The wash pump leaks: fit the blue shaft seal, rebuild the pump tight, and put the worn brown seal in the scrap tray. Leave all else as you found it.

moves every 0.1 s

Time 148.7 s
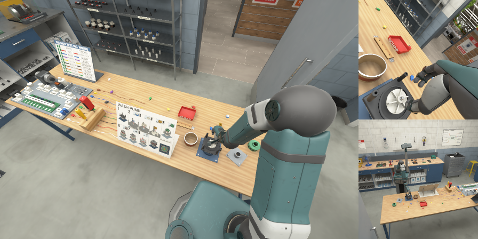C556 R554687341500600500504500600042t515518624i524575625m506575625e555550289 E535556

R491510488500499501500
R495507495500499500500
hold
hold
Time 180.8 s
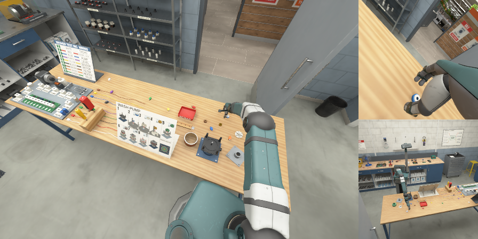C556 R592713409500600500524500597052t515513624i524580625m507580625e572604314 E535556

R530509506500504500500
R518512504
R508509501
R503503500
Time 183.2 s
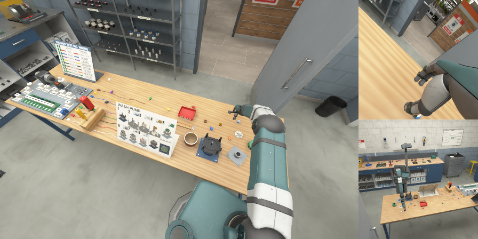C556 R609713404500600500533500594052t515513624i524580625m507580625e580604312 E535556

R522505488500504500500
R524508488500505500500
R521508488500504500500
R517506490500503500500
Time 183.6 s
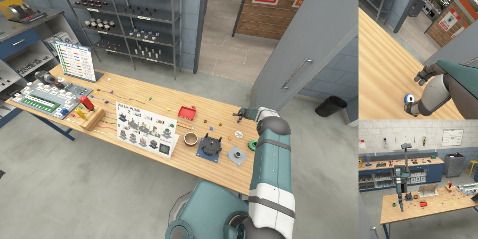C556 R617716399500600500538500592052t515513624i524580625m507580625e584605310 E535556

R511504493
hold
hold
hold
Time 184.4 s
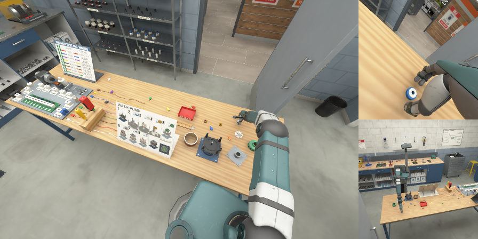C556 R619722398500600500539500592052t515513624i524580625m507580625e586610310 E535556

R500510499
R500504500
R500501500
hold
Rt500505500i500495500m500495500
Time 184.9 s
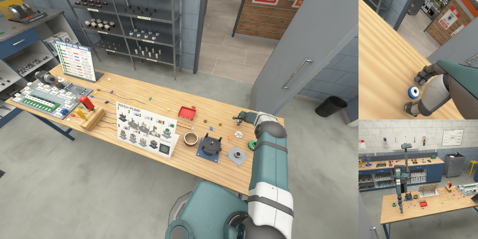C556 R619724398500600500539500592052t515513624i524580625m507580625e586612310 E535556

hold
Ri500495500
Rt500504500i500495500m500495500
Rt500504500i500495500
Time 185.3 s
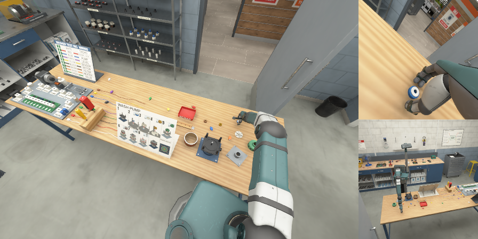C556 R619724398500600500539500592043t515517624i524575625m507574625e586612310 E535556

Ri500495500m500495500
Rt500504500i500495500m500495500
Rt500504500i500495500
Rt500504500i500495500m500496500
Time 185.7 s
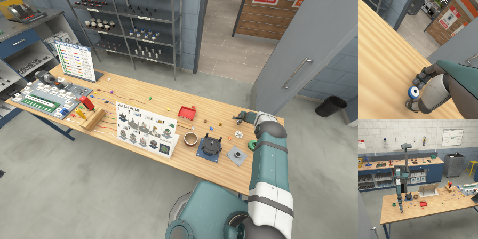C556 R619724398500600500539500592034t515520624i524570625m507568625e586612310 E535556

Rt500504500i500494500m500495500
Rt500504500i500494500
Rt500504500i500494500m500495500
Rt500505500i499494500m500495500
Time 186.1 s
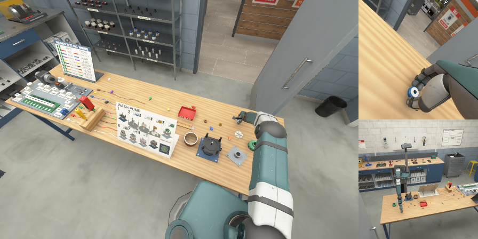C556 R619724398500600500539500592026t515524624i524565626m507564625e586612310 E535556

Rt500505500i499493500m500495500
Rt500499500i499493500m500501500
Rt500504499i500497499m499498499
Rt501509498i499496498m499497498
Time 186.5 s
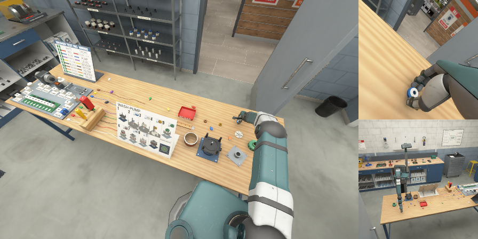C556 R619724399500600501539499592023t515524625i524561627m507562625e586612310 E535556

Rt501514497i499495497m499494498
Rt501512497m500495498
Ri499493498
hold
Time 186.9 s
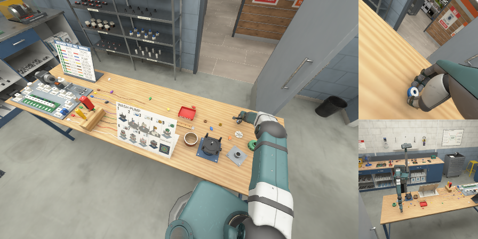C556 R619724398500600500539500592020t515526624i524562626m506561625e586612310 E535556

Rt501511498
hold
hold
hold
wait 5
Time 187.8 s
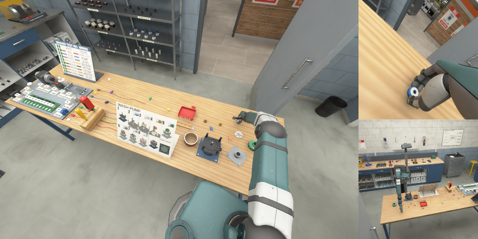C556 R619724398500600500539500592020t515526624i524561626m506561625e586612310 E535556

R500491499
R499480498
R494469495
R486466488500499500500
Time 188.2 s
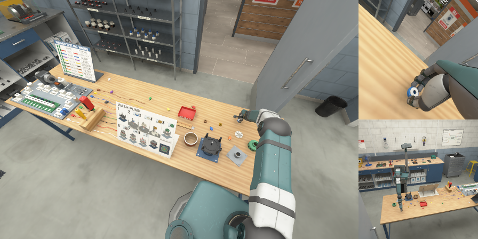C556 R618717397500600500539500592020t515526624i524561626m506561625e585604310 E535556

R475468479499497500500
R466473471499496500500
R461477467499496500500
R460478465499496500500
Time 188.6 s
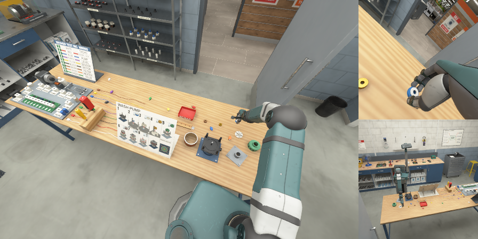C556 R606705386500600501535499594020t515526624i524561626m506561625e580583306 E535556

R459478465499495501500
R458478465499495501500
R458478465499495500500
R458478465499494500500
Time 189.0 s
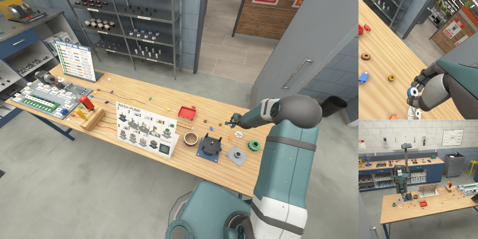C556 R589695371500600501528499596020t515526624i524561626m506561625e572566300 E535556

R458479466499494500500
R457480466499493501500
R457482464499493500500
R457484464500492500500
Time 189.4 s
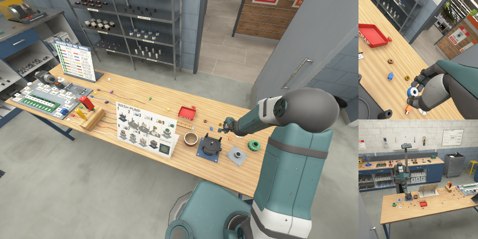C556 R572687356500600501518499598020t515526624i524561626m506561625e564554292 E535556

R456487464500492500500
R458491466499491501500
R465499473499492501500
R473509480499494501500
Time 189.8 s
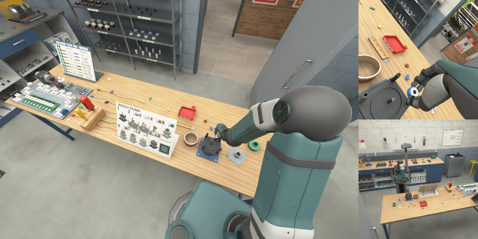C556 R556683343501600501506499600020t515526624i524561626m506561625e556547286 E535556

R484518489
R492521495
R496514499500499500500
hold
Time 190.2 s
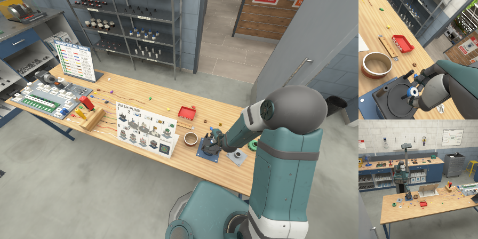C556 R552690339500600500503500600020t515526624i524561626m506561625e554552290 E535556

hold
hold
hold
R501502500
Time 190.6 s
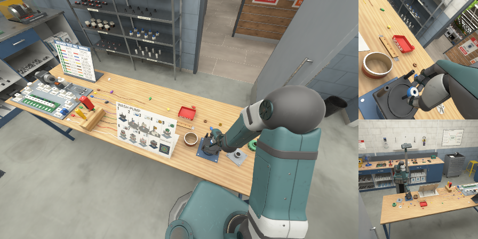C556 R552690339500600500503500600020t515526624i524561626m506561625e554552291 E535556

R501505500
R501506500
R501506501
R501506500
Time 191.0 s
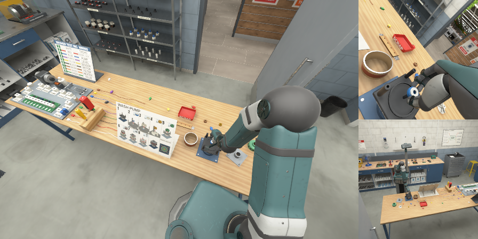C556 R552692339500600500503500600020t515526624i524561626m506561625e554554292 E535556

R500506500
R500506500
R500506500
R500506500
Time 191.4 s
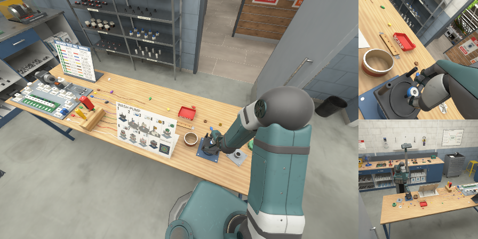C556 R552695340500600500503500600020t515526625i524561626m506561625e554556295 E535556

R500505500
R500505500
R500506499
R500506499
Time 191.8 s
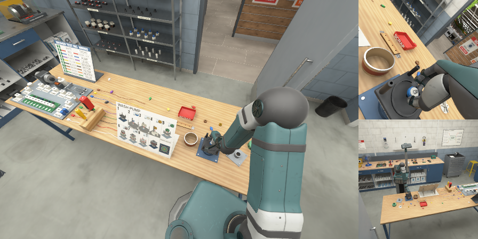C556 R552697340500600500503500600020t515526625i524561626m506561625e554558296 E535556

R500506500
R500506500
R500506500
R500506500
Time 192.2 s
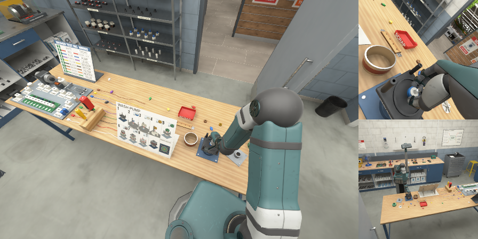C556 R552700340500600500503500600020t515526625i524561626m506561625e554560298 E535556

R500505500
R500505499
R500506499
R500506500
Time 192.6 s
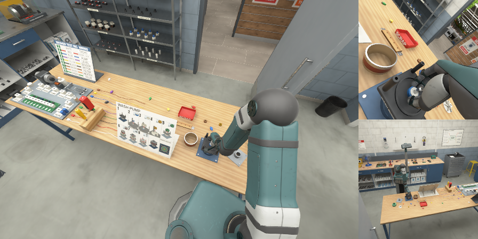C556 R552702339500600500503500600020t515526624i524561626m506561625e555562300 E535556

R500505500
R500500500
hold
hold
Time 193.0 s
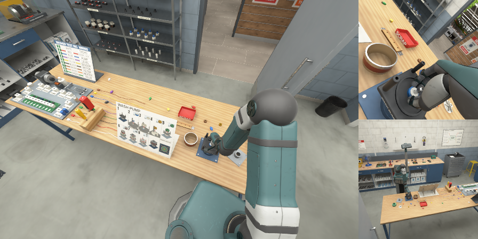C556 R552703340500600500503500600020t515526625i524561626m506561625e555562300 E535556

R500500499
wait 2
Rt501508498i499495498m500497499
Rt500502500i500499500m500499500
Rt500499500i500501500m500501500
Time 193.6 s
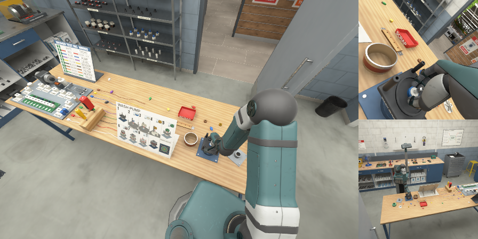C556 R552703340500600500503500600021t515526625i524561626m506561625e555563300 E535556

Rt500497500i500503500m500503500
Rt500495500i500507500m500507500
Rt501488499i500516499m500515499
Rt501488499i500517499m500512500
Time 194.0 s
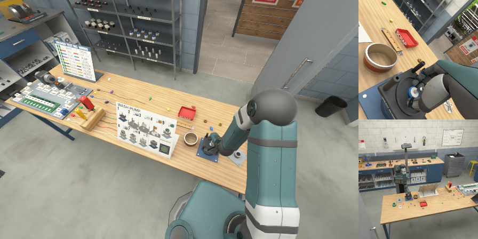C556 R552703340500600500503500600034t515520625i524569626m506569625e555563300 E535556

Rt501493500i499512499m500507500
Rt500502500i499501500
Rt500505500i500500501
Rt500509500i500498501m500498500
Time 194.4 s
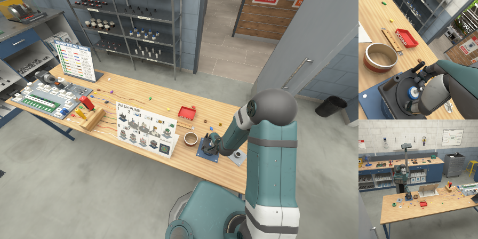C556 R552703340500600500503500600046t515516624i524577625m506576625e555563300 E535556

Rt500511499i500496500m500496499
Rt500511499i500495499m500495499
Rt500496500i500500499m500502500
R500498500i500502500
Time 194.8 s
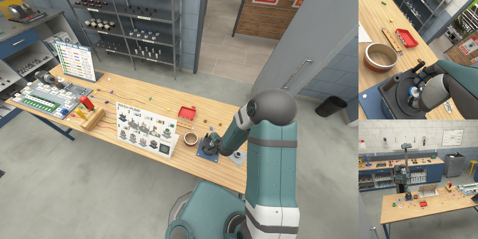C556 R552703340500600500503500600032t515525624i524573625m506572624e555563300 E535556

R500491500t500491501
R500481500t500496501
R500468500t500499500
R502461500500501500500
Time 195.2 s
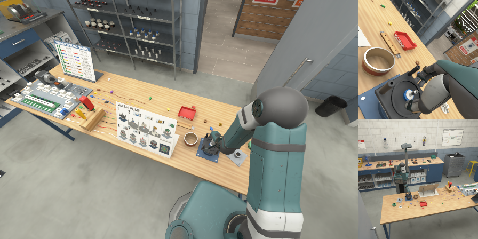C556 R552695340500600500503500600044t515517625i524576625m506576625e554556294 E535556

R506463502500502500500
R513471506500503500500
R524485512500506500500
R535498518500508500500
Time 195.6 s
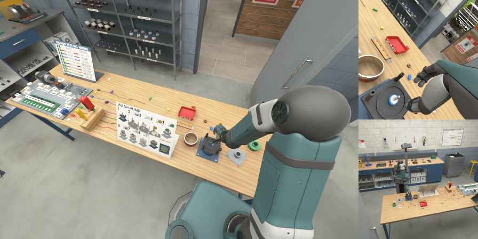C556 R558683342500600501508499600043t515518624i524576625m506576625e557547285 E535556

R544508521499510500500
R548513523500510500500
R549517523500510500500
R549522522500509500500
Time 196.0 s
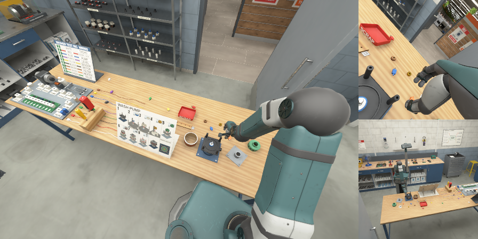C556 R576688352500600500523500597043t515518624i524576625m506576625e566553291 E535556

R548526521500509499500
R546529520501508499500
R544531520501507499500
R543531520500507499500
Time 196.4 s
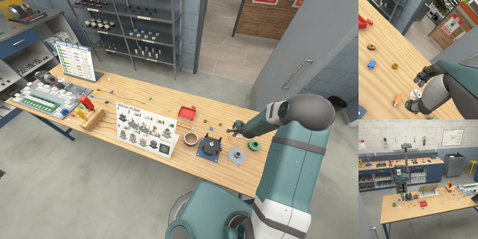C556 R594700361500600500534500594043t515518624i524576625m506576625e576566299 E535556

R542531519500506500500
R539528517501506499500
R531522513501504499500
R522515509501503499500
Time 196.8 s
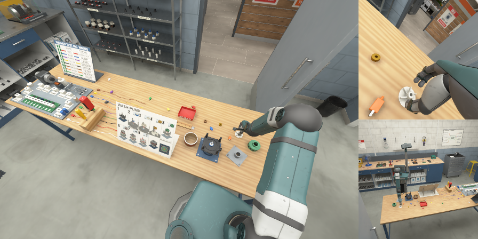C556 R610711368500600499541501591043t515518624i524576625m506576625e584580303 E535556

R512508505
R504503501
hold
hold
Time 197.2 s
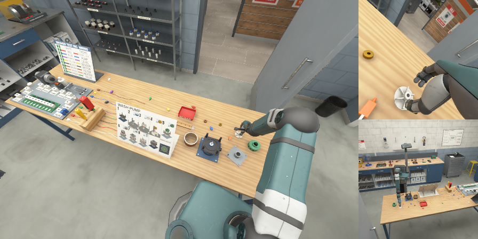C556 R613713369500600500542500591043t515518624i524576625m506576625e586583304 E535556

R500503500
R500507499
R500512499
R500515499
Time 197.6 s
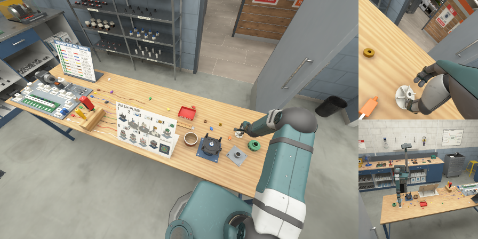C556 R613716369500600500542500591043t515518624i524576625m506576625e587585305 E535556

R500515499
R500511499
R500505500
hold
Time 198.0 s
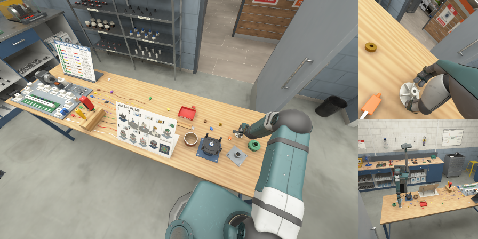C556 R613721369500600500542500591043t515518624i524576625m506576625e587589306 E535556

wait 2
Rt500505500i500495500m500496500
hold
Rm500496500
Rt500504500i500496500m500496500
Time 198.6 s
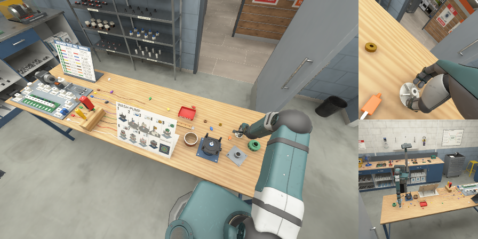C556 R613721369500600500542500591035t515522624i524571625m506572625e587589306 E535556

Ri500496500m500496500
Rt500503500i500496500m500496500
Rt500504500i500496500m500496500
Ri500496500m500496500
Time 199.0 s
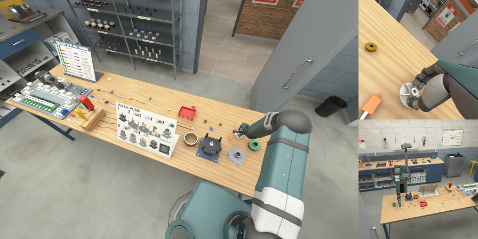C556 R613721369500600500542500591027t516525624i524567625m506567625e587589306 E535556

Rt500504500i500496500m500496500
Rt500504500i500495500m500496500
Rt500504500i500495500m500496500
Rt499504500i500495500m500496500
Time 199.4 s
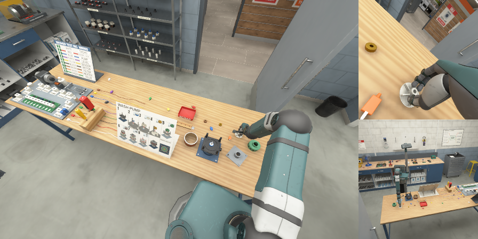C556 R613721369500600500542500591017t516530624i524561625m506562625e587589306 E535556

Rt499504500i500495500m500496500
Rt500504500i500495500m500496500
Rt500499500i500495500m500498500
Rt500504499i500498499
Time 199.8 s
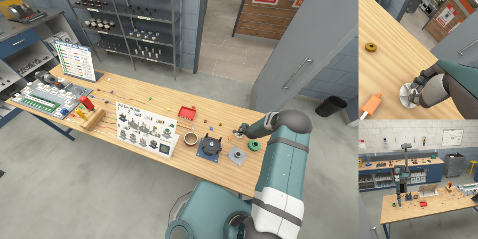C556 R613720369500600500542500591011t515532625i524557626m506559625e587589306 E535556

Rt501511497i499497498m500497498
Rt502517494i498495497m500494497
hold
Rt501515495i498492497m499493497
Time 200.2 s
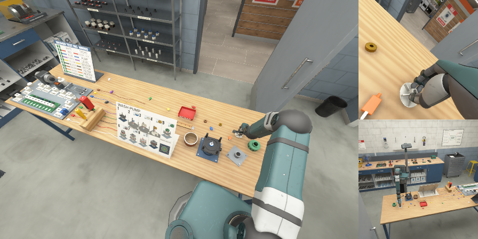C556 R613721369500600500542500591009t515535624i524557625m507559625e587589306 E535556

Rt501514496
hold
hold
hold
